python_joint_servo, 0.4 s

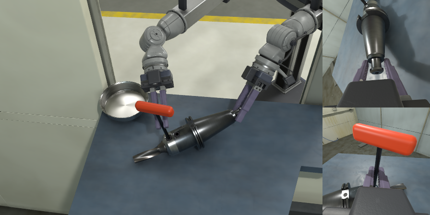R joints -12 139 178 59 -52 -58, 863 168 133, 47 79 -40, 80 -57 -18, 9. L joints 4 13 20 -8 -43 -35, 655 232 69, 72 14 -68, -35 -77 -53, 35. Torso joints 691. Camera 1184 698 930, -34 -55 -76, -81 58 -6
right.servo_j([-0.211, 0.139, 0.178, 1.030, -0.901, -1.020])
right.gripper.move(0.009)
left.servo_j([0.063, 0.013, 0.020, -0.142, -0.752, -0.613])
left.gripper.move(0.035)
torso.move(0.691)

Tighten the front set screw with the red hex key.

right.servo_j([-0.230, 0.133, 0.171, 0.980, -0.819, -0.951])
right.gripper.move(0.000)
left.servo_j([0.062, 0.013, 0.020, -0.140, -0.748, -0.613])
left.gripper.move(0.000)
